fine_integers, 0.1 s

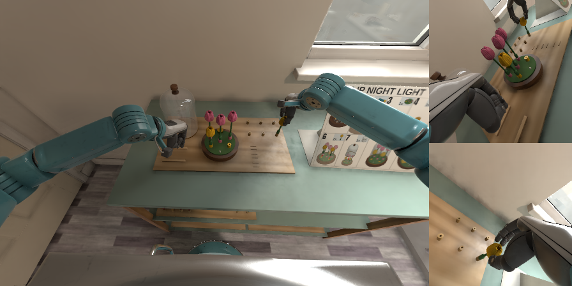R 588 -262 115, 0 0 -100, 99 -17 0, 33, tips 15 23 124, 24 70 126, 6 71 126. L 466 127 96, 0 0 -100, -88 47 0, 0, tips 21 -44 80, 18 -47 124, 6 -43 74. Base. Camera 144 2 548, 59 1 -80, 2 -100 0
58792,-26180,11517,-23993,-20244,-28,3274,1463,2284,12430,2369,7042,12562,611,7074,12562,46626,12727,9585,16183,-26905,67,0,2126,-4403,8042,1771,-4680,12423,591,-4330,7444,0,0,0

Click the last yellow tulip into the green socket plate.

58806,-26203,10946,-24002,-20250,-49,3260,1470,2293,12431,2371,7115,12559,607,7062,12560,46621,12732,9591,16183,-26906,69,0,2120,-4458,8008,1761,-4737,12470,657,-4294,7521,-1,10,0
